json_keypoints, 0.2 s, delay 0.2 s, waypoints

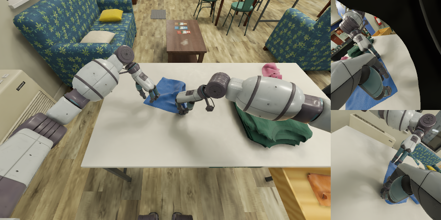R 602 -98 827, -1 1 -100, 40 91 0, 0, tips 21 48 154, 31 63 155, 6 61 155. L 682 99 845, -1 -2 -100, 45 89 -2, 28, tips 22 -34 153, 30 -82 155, 6 -82 154. Base. Head 0 55. Camera 191 0 1426, 57 0 -82, 0 -100 0
{"right": {"points": [603.0, -98.5, 946.8, 598.1, -107.0, 826.8, 606.2, -88.7, 826.8], "thumb": [21.0, 48.0, 154.1], "index": [30.9, 62.5, 154.9], "middle": [6.3, 61.2, 154.8]}, "left": {"points": [682.6, 101.4, 964.9, 692.6, 120.5, 844.4, 670.7, 77.5, 845.4], "thumb": [21.6, -33.6, 152.9], "index": [29.9, -82.2, 154.6], "middle": [5.7, -82.3, 154.3]}, "base": [0.0, 0.0, 0.000], "head": [-0.001, 0.961]}

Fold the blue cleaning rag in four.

{"right": {"points": [601.9, -98.6, 947.5, 597.3, -107.2, 827.5, 605.3, -88.8, 827.6], "thumb": [23.2, 68.7, 146.8], "index": [29.2, 49.5, 149.4], "middle": [6.6, 55.2, 151.0]}, "left": {"points": [678.6, 103.3, 950.9, 687.6, 122.7, 830.4, 667.6, 79.3, 831.4], "thumb": [21.6, -33.4, 153.0]}, "base": [0.3, 0.3, 0.000], "head": [-0.001, 0.959]}
